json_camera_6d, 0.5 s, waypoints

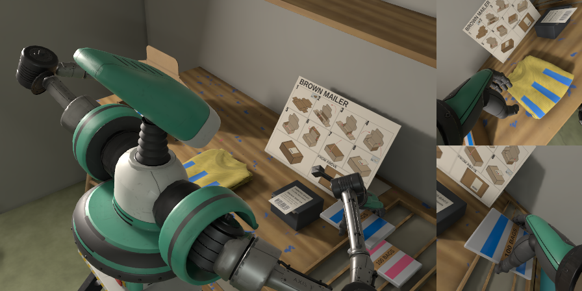R 373 205 1325, 0 81 59, 75 -39 54, 96, tips 14 -14 122, 21 111 121, 4 110 123, -13 110 120, -28 103 103. L -106 -32 1609, 0 83 56, -96 16 -24, 45, tips 15 -17 125, 21 -77 125, 4 -77 125, -13 -78 122, -27 -80 109. Base. Camera 1060, 0 -82 -58
{"right": {"position": [0.373, 0.205, 1.325], "rotation": [-0.664, -0.435, 0.608, 0.748, -0.392, 0.536], "gripper": 0.096, "thumb": [0.014, -0.014, 0.122], "index": [0.021, 0.111, 0.121], "middle": [0.004, 0.110, 0.123], "ring": [-0.013, 0.110, 0.120], "little": [-0.028, 0.103, 0.103]}, "left": {"position": [-0.106, -0.032, 1.609], "rotation": [0.288, 0.535, -0.794, -0.958, 0.160, -0.240], "gripper": 0.045, "thumb": [0.015, -0.017, 0.125], "index": [0.021, -0.077, 0.125], "middle": [0.004, -0.077, 0.125], "ring": [-0.013, -0.078, 0.122], "little": [-0.027, -0.080, 0.109]}, "base": [0.000, 0.000, 0.000]}

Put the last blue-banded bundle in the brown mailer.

{"right": {"position": [0.237, 0.171, 1.376], "rotation": [-0.681, -0.429, 0.594, 0.733, -0.392, 0.557], "gripper": 0.095, "thumb": [0.014, 0.022, 0.126], "index": [0.021, 0.088, 0.127], "middle": [0.004, 0.098, 0.125], "ring": [-0.012, 0.104, 0.122], "little": [-0.028, 0.103, 0.103]}, "left": {"position": [-0.106, -0.032, 1.610], "rotation": [0.288, 0.535, -0.794, -0.958, 0.160, -0.240], "gripper": 0.045, "thumb": [0.015, -0.017, 0.125], "index": [0.021, -0.077, 0.125], "middle": [0.004, -0.077, 0.125], "ring": [-0.012, -0.078, 0.122], "little": [-0.028, -0.079, 0.109]}, "base": [0.000, 0.000, 0.000]}
